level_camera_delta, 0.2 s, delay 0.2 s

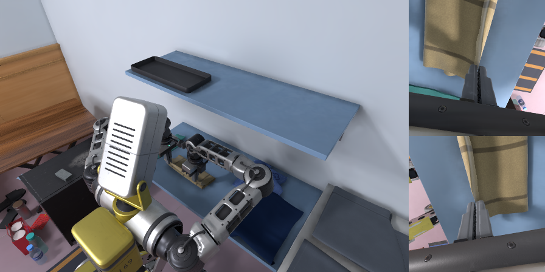R -62 814 719, -7 100 5, 65 1 76, 2. L -189 813 829, 3 100 -2, -66 0 -75, 2. Base. Camera 873, -2 63 78, 100 3 0

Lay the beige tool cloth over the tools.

R488516485500500500502 L487517485500500500502 B500500500
